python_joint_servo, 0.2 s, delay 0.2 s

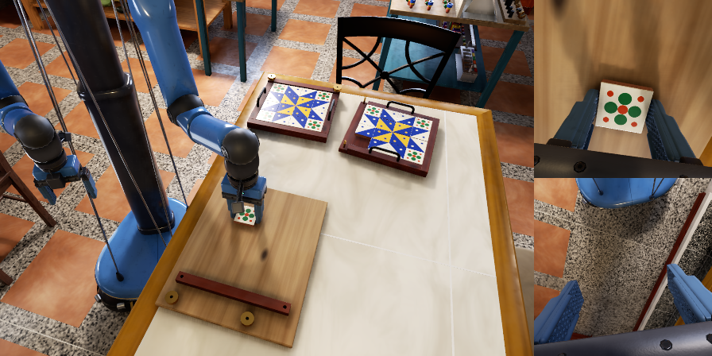R joints -32 -10 125 0 -115 32, 312 -68 1022, 0 0 -100, 0 100 0, 94. L joints 21 14 101 0 -114 131, 486 372 1047, 3 1 -100, -46 -89 -3, 54. Torso joints 845. Base. Camera 1035 302 1793, -65 14 -74, 21 98 1
right.servo_j([-0.567, -0.182, 2.187, 0.000, -2.005, 0.566])
right.gripper.move(0.094)
left.servo_j([0.367, 0.248, 1.768, -0.001, -1.983, 2.293])
left.gripper.move(0.054)
torso.move(0.845)
base.move(0.000, 0.000, 0.000)

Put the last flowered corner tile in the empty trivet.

right.servo_j([-0.567, -0.183, 2.189, 0.000, -2.005, 0.566])
left.servo_j([0.370, 0.241, 1.805, 0.001, -1.992, 2.291])
left.gripper.move(0.045)
